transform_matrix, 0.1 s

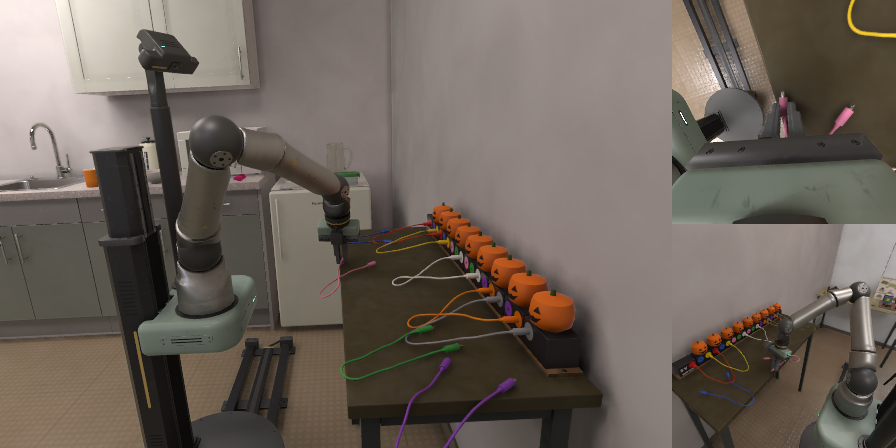R 413 86 15, 5 26 -96, 98 -21 0, 10. Base. Camera 402 -1018 418, 0 97 -26, 100 -1 -5
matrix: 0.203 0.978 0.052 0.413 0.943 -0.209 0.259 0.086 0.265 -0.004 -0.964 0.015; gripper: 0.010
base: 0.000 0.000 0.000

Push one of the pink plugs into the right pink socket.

matrix: 0.203 0.978 0.053 0.413 0.943 -0.209 0.259 0.083 0.265 -0.003 -0.964 0.025; gripper: 0.000
